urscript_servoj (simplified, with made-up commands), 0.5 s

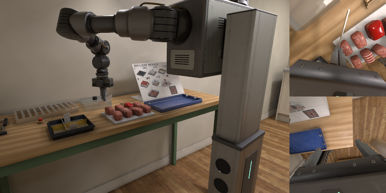R joints -29 127 23 115 -65 24 137, 428 -466 1163, 0 0 -100, 0 -100 0, 110. L joints 97 39 -116 102 -68 1 -81, 515 300 974, 0 0 -100, -80 -60 0, 1. Torso joints 838. Base. Camera -410 699 1237, 77 -58 -25, -60 -80 -2
right: servoj([-0.5074, 2.2227, 0.3992, 2.0052, -1.1360, 0.4191, 2.3940])
right: rq_move(0)
left: servoj([1.6889, 0.6741, -2.0194, 1.7715, -1.1818, 0.0147, -1.4132])
left: rq_move(252)
set_torso([0.838])
set_base([0.000, 0.000, 0.0000])

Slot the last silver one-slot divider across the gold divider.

right: servoj([-0.5066, 2.2224, 0.3987, 2.0054, -1.1366, 0.4187, 2.3935])
left: servoj([1.7051, 0.9004, -2.0362, 1.7899, -1.2064, 0.0051, -1.2519])
left: rq_move(254)
